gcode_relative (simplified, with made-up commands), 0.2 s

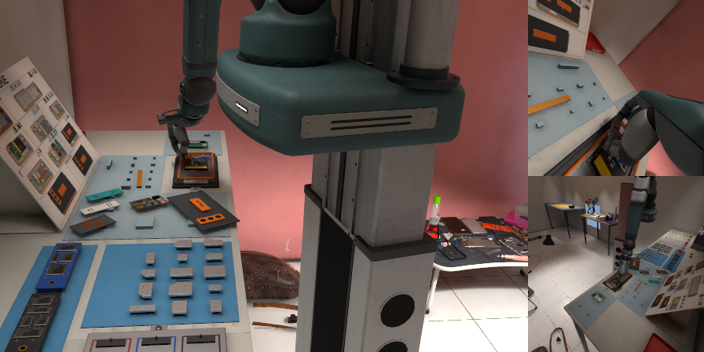R 118 -557 36, -3 -8 -100, 13 -99 8, 1, tips 18 35 106, 19 57 108, 6 44 63. Base. Camera 355 767 527, -31 -87 -38, -95 32 3

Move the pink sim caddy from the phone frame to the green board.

G91 G1 X6.1 Y-16.5 Z0.3 A-1.9 B3.5 C4.6 S0.0
